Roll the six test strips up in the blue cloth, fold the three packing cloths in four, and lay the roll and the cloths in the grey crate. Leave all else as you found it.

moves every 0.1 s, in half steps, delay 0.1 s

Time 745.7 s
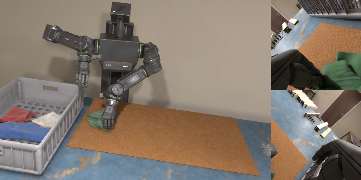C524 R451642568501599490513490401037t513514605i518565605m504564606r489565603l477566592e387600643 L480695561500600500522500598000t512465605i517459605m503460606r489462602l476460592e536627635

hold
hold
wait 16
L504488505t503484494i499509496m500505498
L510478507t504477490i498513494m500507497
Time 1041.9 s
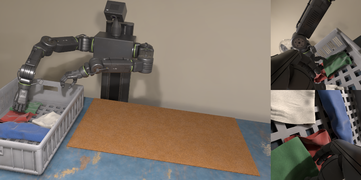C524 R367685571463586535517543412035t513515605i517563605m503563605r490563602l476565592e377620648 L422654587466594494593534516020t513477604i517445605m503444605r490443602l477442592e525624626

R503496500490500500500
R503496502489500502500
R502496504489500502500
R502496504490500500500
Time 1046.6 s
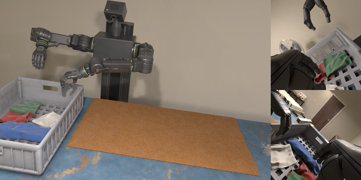C524 R383639603504596473512473405045t513509605i517567605m503566605r490568602l477568592e344620702 L422654587466594494593534516020t513477604i517445605m503444605r490443602l477442592e525624626

R487528418510508503500t500504500i500495500m500495500r500495500l500497500e527456424
R487532418510508503500t500504500i500495500m500495500r500495500l500497500
R488538420509506501500t500505500i500495500m500495500r500495500l500497500
R491544423509506501500t500505500i500495500m500495500r500495500l500497500
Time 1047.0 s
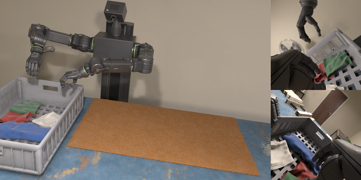C524 R380644589502598480508480402034t513513605i517561605m503560605r490562602l477564592e349611690 L422654587466594494593534516020t513477604i517445605m503444605r490443602l477442592e525624626

R492552428509506501500t500505500i500495500m500495500r500494500l500496500
R493558434509506501500t500505500i500495500m500495500r500494500l500496500
R493562437506506502500t500505500i500495500m500495500r500494500l500496500
R496564440506506502500t500506500i500494500m500495500r500494500l500495500e539510432
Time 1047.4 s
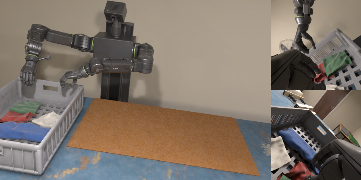C524 R378653576501599486505486401022t513519605i517555605m503554605r490555602l477560592e354610677 L422654587466594494593534516020t513477604i517445605m503444605r490443602l477442592e525624626

R496566443504506501500t499506500i500494500m500495500r500494500l500495500e539516435
R497570449504504501500t499505500i500494500m500495500r500494500l500494500e538522439
R498570462t500506500i500494500m500495500r500494500l500494500
R500568473502502501500t500506500i500494500m500495500r500495500l500494500
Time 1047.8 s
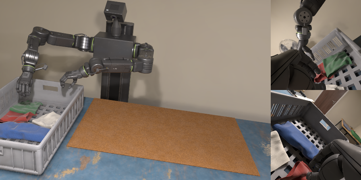C524 R377665566501600490502490400009t512526605i517548606m503548605r490547603l477554592e360612666 L422654587466594494593534516020t513477604i517445605m503444605r490443602l477442592e525624626

R500560486t500506500m500495500l500494500
R501550491t500506500l500494500
R502538497t500506500
R501526498t500506498i500497499m500498499
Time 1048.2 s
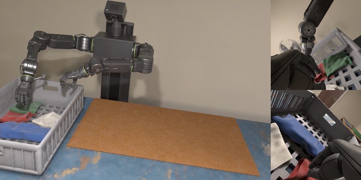C524 R377676562500600491501491400000t513532605i517543606m503542605r490543603l476546592e363617661 L422654587466594494593534516020t513477604i517445605m503444605r490443602l477442592e525624626

R502514501t501507497i500496498
Rt500503498i500497499m500499499
Rt501505499i500497499
Rt501505499
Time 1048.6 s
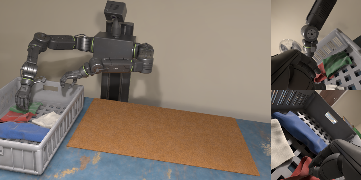C524 R377680561500600491501491400000t512535604i518543605m503541605r490543603l476544592e364619660 L422654587466594494593534516020t513477604i517445605m503444605r490443602l477442592e525624626

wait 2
R502502501
R502508501
R503512500
R503514500
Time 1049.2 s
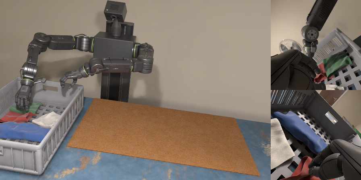C524 R377680561500600491501491400000t512535605i518543606m503542605r490543603l476544592e364619660 L422654587466594494593534516020t513477604i517445605m503444605r490443602l477442592e525624626

R503512500
R501514498
R502512497
R501512496
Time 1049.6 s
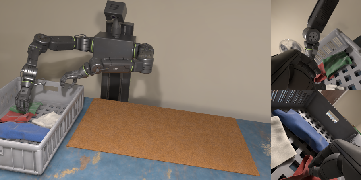C524 R377683561500600491501491400000t512535605i518543606m503542605r490543603l476544592e364621659 L422654587466594494593534516020t513477604i517445605m503444605r490443602l477442592e525624626

R502510494
R502512494
R503510492t501506498i499493498m500497500r500496500l500497500
R503510492t501508497i499492497m500497499l501496500
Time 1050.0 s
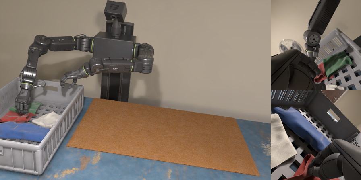C524 R376685559500600491501491400000t512535605i518543606m503542605r490543603l476544592e366622658 L422654587466594494593534516020t513477604i517445605m503444605r490443602l477442592e525624626

R501510491m500497499
R502510494
R500510493
R500510493
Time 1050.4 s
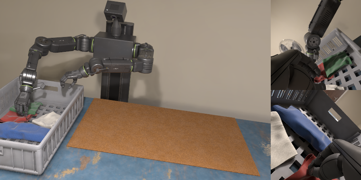C524 R376688557500600491501491400000t512535605i518540605m503540605r490539603l477540592e367624656 L422654587466594494593534516020t513477604i517445605m503444605r490443602l477442592e525624626

R501510491
R503510492
R503508492
R502510494
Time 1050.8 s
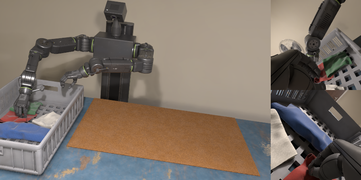C524 R376690555500600491501491400000t512535605i518540605m503540605r490539603l477540592e369626654 L422654587466594494593534516020t513477604i517445605m503444605r490443602l477442592e525624626

hold
hold
hold
hold
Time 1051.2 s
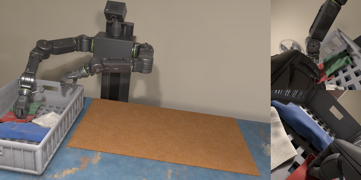C524 R376691554500600491501491400000t512535605i518540605m503540605r490539603l477540592e370628653 L422654587466594494593534516020t513477604i517445605m503444605r490443602l477442592e525624626

R502494497
R501492491
R502490484
R501492481
R499492480
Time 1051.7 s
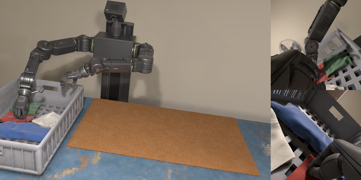C524 R376690552500600491501491400000t512535605i518540605m503540605r490539603l477540592e371628652 L422654587466594494593534516020t513477604i517445605m503444605r490443602l477442592e525624626

R501494481
R500494483
R503488485
R501484491
